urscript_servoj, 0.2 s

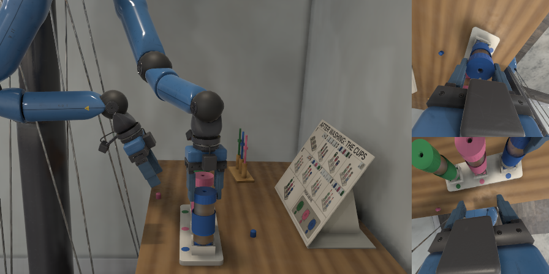R joints -17 -39 131 0 -63 5, 297 -149 175, 46 14 -88, 22 -97 -5, 73. L joints -50 40 47 0 -87 -15, 448 -228 168, 0 0 -100, -91 -41 -1, 58. Torso joints 817. Base. Camera 607 -1188 586, -16 95 -27, 98 17 3
servoj([-0.2942, -0.6789, 2.2861, 0.0058, -1.1059, 0.0829]) # right
rq_move(58) # right
servoj([-0.8798, 0.6981, 0.8142, -0.0061, -1.5121, -0.2654]) # left
rq_move(97) # left
set_torso([0.817])
set_base([0.000, 0.000, 0.0000])

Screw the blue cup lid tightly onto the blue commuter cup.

servoj([-0.2918, -0.6785, 2.2861, 0.0075, -1.1063, 0.0803]) # right
servoj([-0.8806, 0.7010, 0.8080, -0.0074, -1.5103, -0.2969]) # left
rq_move(56) # left
set_base([0.000, 0.000, -0.0001])
